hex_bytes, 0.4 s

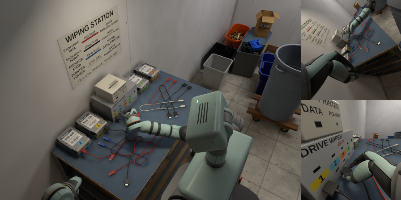R -150 1093 956, -63 64 44, 56 -3 83, 9, tips 15 24 104, 13 54 105, 5 38 52. L -281 900 391, -17 99 2, -14 0 -99, 7, tips 13 -25 105, 13 -54 105, 5 -37 62. Base. Camera 1132, 0 71 70, 100 0 0

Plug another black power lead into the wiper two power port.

83280483C8D87F4761FFF80080080080080080080080080F800800800800800800E87800800800800800800800800800800800800
